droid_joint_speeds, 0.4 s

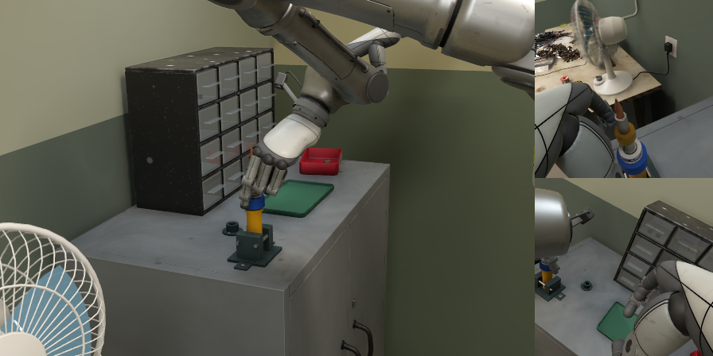R joints 69 66 -49 125 -104 69 -121, 493 -96 1139, -9 22 -97, 93 37 0, 16, tips 16 28 122, 18 74 124, 7 47 80, -11 43 71. L joints 102 41 -110 130 82 -97 -147, 546 170 1017, 39 5 -92, 14 -99 1, 39, tips 12 -13 134, 16 -89 135, 7 -47 80, -11 -44 71. Torso joints 778. Base. Camera -66 1000 1364, 55 -78 -30, -82 -57 -2

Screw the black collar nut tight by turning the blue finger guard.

[0.01, 0.00, 0.00, 0.00, 0.00, 0.00, 0.00, 0.84, 0.000, 0.000, 0.000, 0.000, 0.000, 0.000, 0.000, 0.000, 0.000, 0.000, 0.000, 0.000, 0.25, -0.24, 0.21, -0.81, 1.43, -0.08, 0.77, 0.63, 0.000, 0.000, 0.000, 0.000, 0.000, 0.000, 0.000, 0.000, 0.000, 0.000, 0.000, 0.000, -0.002, 0.000, 0.000, 0.000]
